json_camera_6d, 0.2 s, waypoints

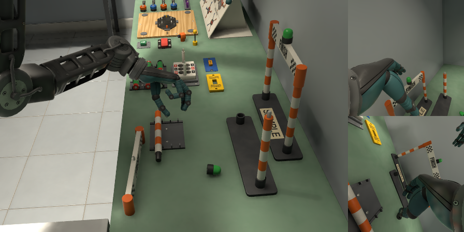R 3 -20 1070, 33 94 10, 93 -34 14, 34, tips 15 22 124, 24 71 125, 6 72 126, -10 40 66. L 199 -320 1021, 9 99 10, -82 2 58, 96, tips 15 12 123, 21 -106 124, 4 -106 125, -13 -107 122. Camera 757, -5 -79 -61
{"right": {"position": [0.003, -0.020, 1.070], "rotation": [-0.167, -0.044, 0.985, 0.928, -0.344, 0.142], "gripper": 0.034, "thumb": [0.015, 0.022, 0.124], "index": [0.024, 0.071, 0.125], "middle": [0.006, 0.072, 0.126], "ring": [-0.010, 0.040, 0.066]}, "left": {"position": [0.199, -0.320, 1.021], "rotation": [-0.570, 0.131, -0.811, -0.817, 0.020, 0.577], "gripper": 0.096, "thumb": [0.015, 0.012, 0.123], "index": [0.021, -0.106, 0.124], "middle": [0.004, -0.106, 0.125], "ring": [-0.013, -0.107, 0.122]}}

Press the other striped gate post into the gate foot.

{"right": {"position": [-0.024, -0.015, 1.108], "rotation": [-0.107, -0.185, 0.977, 0.963, -0.265, 0.055], "gripper": 0.035, "thumb": [0.015, 0.022, 0.125], "index": [0.024, 0.071, 0.126], "middle": [0.006, 0.072, 0.126], "ring": [-0.010, 0.040, 0.066]}, "left": {"position": [0.199, -0.320, 1.021], "rotation": [-0.570, 0.131, -0.811, -0.817, 0.020, 0.577], "gripper": 0.096, "thumb": [0.015, 0.012, 0.123], "index": [0.021, -0.106, 0.124], "middle": [0.004, -0.106, 0.125], "ring": [-0.013, -0.107, 0.122]}}
